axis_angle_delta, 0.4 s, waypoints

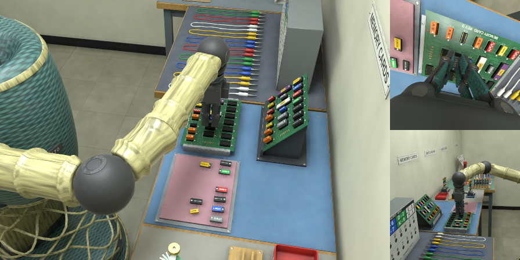R 515 342 65, 1 -1 -100, -40 92 -1, 15. Camera 989 -457 911, -40 60 -69, 83 55 0

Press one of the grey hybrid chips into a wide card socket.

position: -0.2 0.3 -0.8; rotation: 0.85 0.52 0.04 0.3; gripper: 0.0
